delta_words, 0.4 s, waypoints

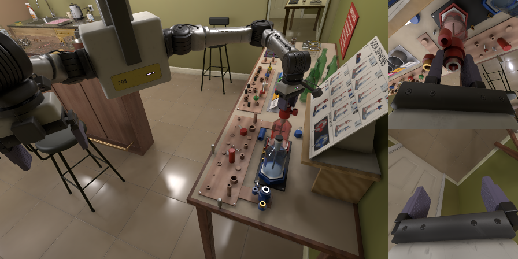R -301 266 287, 0 100 0, 90 0 44, 94. L 321 504 706, 0 100 0, -90 0 -43, 34. Base. Camera 751, -7 65 76, 99 10 0

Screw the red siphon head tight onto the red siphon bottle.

R right 0 L cw 9 open 15 B500500500
